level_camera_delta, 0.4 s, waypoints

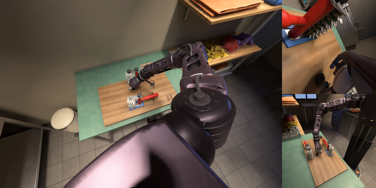R -55 647 406, -15 95 27, -87 0 -50, 22, tips 13 15 90, 14 63 91, 6 36 62, -9 34 55, -18 33 50. Base. Head -39 62. Camera 709, 0 88 47, 100 0 0

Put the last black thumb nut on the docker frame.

R494539512502505501501t500500500i501500500m500500500r500500500l500500500 B500500500
